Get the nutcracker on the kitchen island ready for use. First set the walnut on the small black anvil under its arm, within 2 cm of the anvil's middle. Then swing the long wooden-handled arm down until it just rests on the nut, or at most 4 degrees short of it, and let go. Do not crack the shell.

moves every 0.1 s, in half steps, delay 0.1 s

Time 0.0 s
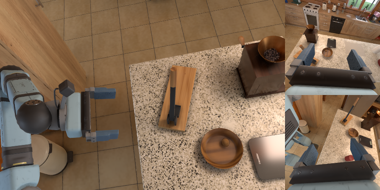C564 R485679186475546585582464544094e489740090 L463641307595529511512499401094e356681358

hold
L506516505496500498500
L515540511490498498500
L527568517486496498500
L538588522483494499500
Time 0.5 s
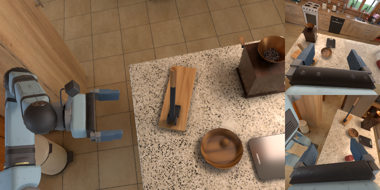C564 R485679185475546585582464544094e489740090 L465647309595529511513494401094e360688360

L546596519483490499500
L551596514484488501500
L551594508485488504500
L554590503489486506500e500494500
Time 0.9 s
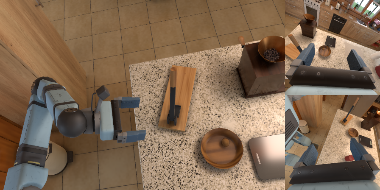C564 R485679186475547585582464544094e489740090 L476669312594531514520481404094e372711362

L552580502492486507500e512492503
L544564500494488508500e545528498
L541556497494490508500
L546558495495488511500
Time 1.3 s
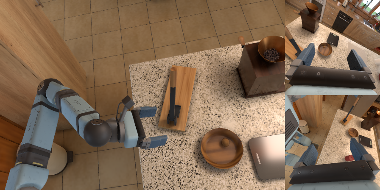C564 R485679185475546585582464544094e489740090 L487685312591537521531477408094e377714361

L555568490496484514500
L567576484497482516492
L572578482500480520500
L572578482501480522489
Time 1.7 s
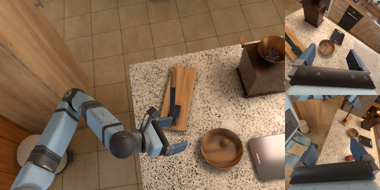C564 R485679186475547585582464544094e489740090 L500701310583547530544479413086e397728356

L571578484499480522500
L569578488500480520492
L566582495500482520500
L565586503499482517492e555534457
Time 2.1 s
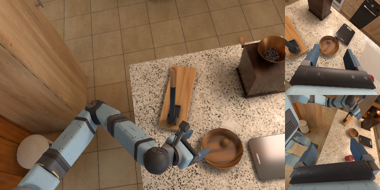C564 R485679185475547585582464544094e489740090 L516718306568560542560488421070e417738346

L562586509499482517500
L559588516500484515492
L555588523499486513500
L550590530497486512500
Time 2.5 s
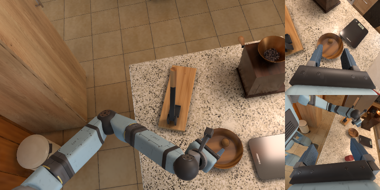C564 R485679185475546585582464544094e489740090 L530738309554568550571496430054e428745338

L547590537496488509500
L542582539497490507500
L529562533498492505500
L518540524
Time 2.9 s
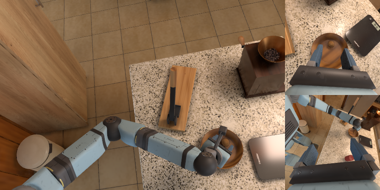C564 R485679186475547585582464544094e489740090 L540757316544573553577500436054e432749332

L507520514500498500500
L502506505
L501502503
hold
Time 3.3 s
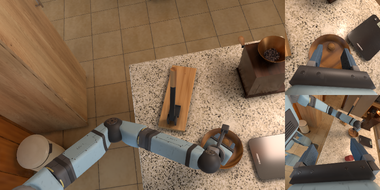C564 R485679186475546585582464544094e489740090 L542760318543573554578500438054e432750331

hold
hold
L508524510500506500492
L518550519500512500500
L523568526500514500500
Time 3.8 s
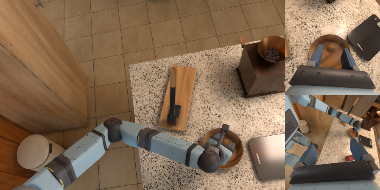C564 R485679185475546585582464544094e489740091 L543762319544573553577500436048e432751331

L524570529500512500500
L519556522498508499500
L512536512498504499500
L506516505
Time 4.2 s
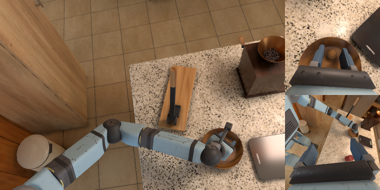C564 R485679186475547585582464544094e489740090 L548777324548573549571500430046e430753331

hold
hold
L500498500500500500479
hold
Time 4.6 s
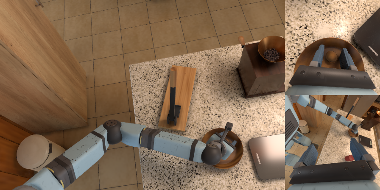C564 R485679186475546585582464544094e489740090 L548779325548573548571500429046e430754330

L500500500
hold
hold
hold
L485478489501504498500
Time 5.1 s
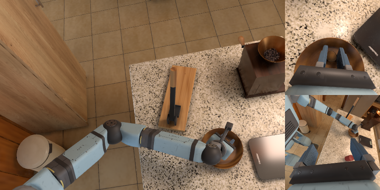C564 R485679186475546585582464544094e489740090 L548779325548573548571500430028e430754330

L469454477501506498500
L451434473501510498500
L438426476502514496500
L426430488501518494500e434478549
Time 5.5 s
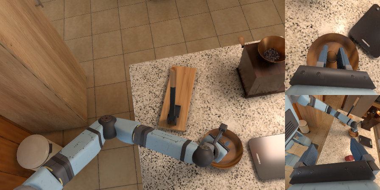C564 R485679185475546585582464544094e489740090 L540768320553572546566499425028e425752335

L418436502501520494500e420472554
L412444519501520494500
L411452532501522494500
L411462541502524495500
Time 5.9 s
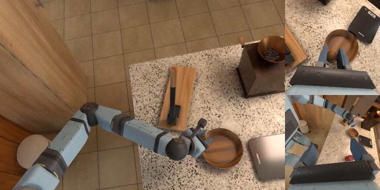C564 R485679186475546585582464544094e489740090 L522754322563568538554496416028e408745347

L410468547502524495500
L411476554501524494500
L413480559501524494500
L417484561502522492500
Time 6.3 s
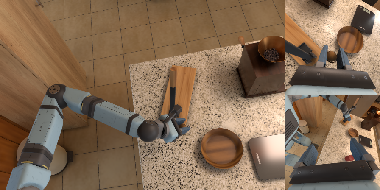C564 R485679186475546585582464544094e489740090 L502748334572564526538496408028e381724360

L420488560502522492500
L421492563501524494500
L421494567501524494500
L422498570501524494500
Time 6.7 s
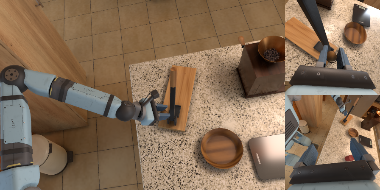C564 R485679185475546585582464544094e489740090 L485745348579559514521495402028e359683359

L423502572502526492500
L432508572502530490500
L442516568502534490500e495468487
L472528557502536490500
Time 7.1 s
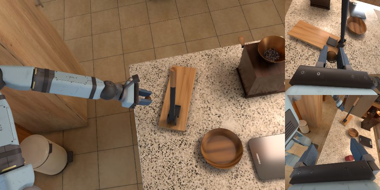C564 R485679185475546585582464544094e489740090 L469746364584553497499496400028e349665352

L503538541503536488500
L543550515502530490500
L571554495502524492500
L570544486502516495500
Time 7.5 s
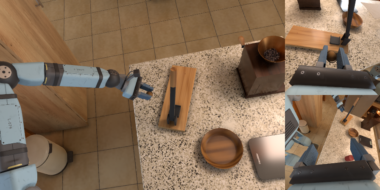C564 R485679186475547585582464544094e489740090 L473755370585547476474499403028e356671356

L553528485502510496500
L530512487
L511504494
L503500497
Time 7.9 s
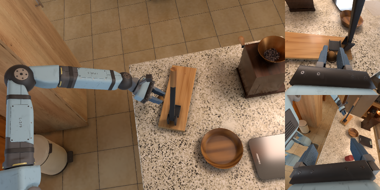C564 R485679186475546585582464544094e489740090 L482761368584545471467500406028e363684360

hold
hold
L500500500
L503500499
L523508488
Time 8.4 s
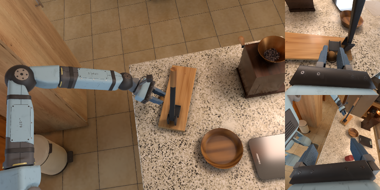C564 R485679185475546585582464544094e489740090 L483761368584545471467500405028e363685360

L546520477
L555530472
L552534473500500500500
L538528480
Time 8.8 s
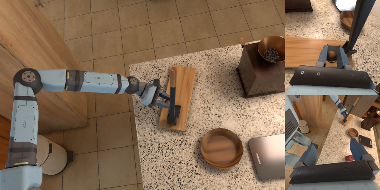C564 R485679186475546585582464544094e489740090 L491765363584546471467500406028e366695361

L520520489500500500512
L510510493
hold
hold
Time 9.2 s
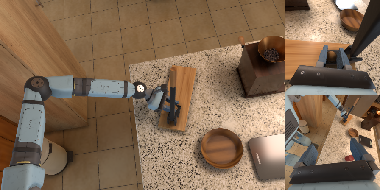C564 R485679186475547585582464544094e489740090 L496770360584546470467500406033e367709361

L498502499
hold
hold
L484488506500498500500
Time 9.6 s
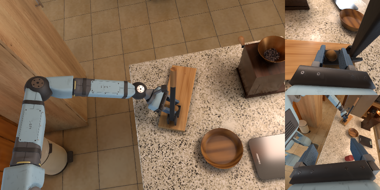C564 R485679186475546585582464544094e489740090 L496770360584546470467500406040e367709361

L470476513500496500500
L462464516498492499500
L453448520496482498500
L447434524496474498505
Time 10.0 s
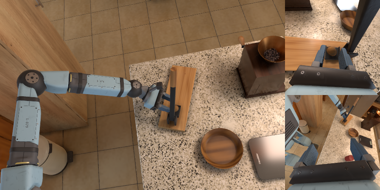C564 R485679186475546585582464544094e489740090 L491766362585545473470499405040e366694361

L450430523496470498500
L455428521494466499510
L463430518494464499500
L468436516496466498516
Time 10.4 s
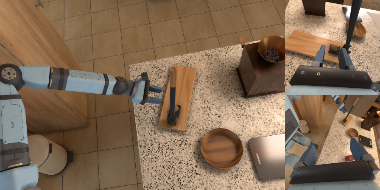C564 R485679185475546585582464544094e489740090 L480750367590544492493496400040e355677357

L475444511496470498500
L481448509494472499500
L488446508494470499500
L495442502496466498500
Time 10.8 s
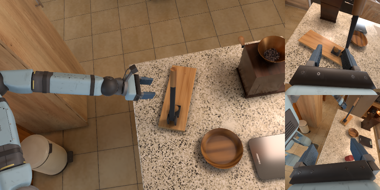C564 R485679186475546585582464544094e489740090 L474737370589543512517492402056e340679353

L503440497496464498500
L513440495495464498500
L524442491494466499500
L533444485496466500500
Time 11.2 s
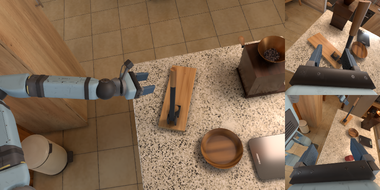C564 R485679185475546585582464544094e489740090 L474724370583543534543488410056e337687354

L546448477496464498500
L557450471495464498500
L556458473495470498500
L546472477498478499500
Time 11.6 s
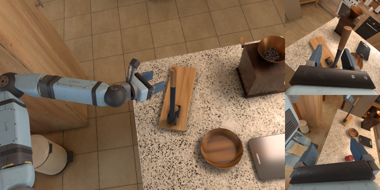C564 R485679186475547585582464544094e489740090 L483712365572545553565484425056e352694359

L529482485500486500500
L513492495500494500500
L503498499
L500500500
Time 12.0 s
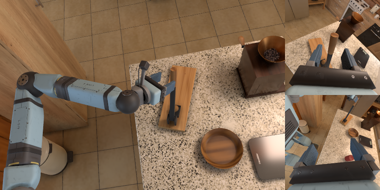C564 R485679185475546585582464544094e489740090 L490707362565545560573483434056e365700362

hold
hold
L502502501
L509508509
L519514520
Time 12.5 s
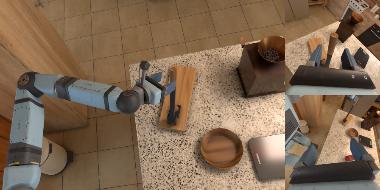C564 R485679185475546585582464544094e489740090 L491708362566545560573483434056e365700362

L529520529
L531522529
L526518525
L518514519
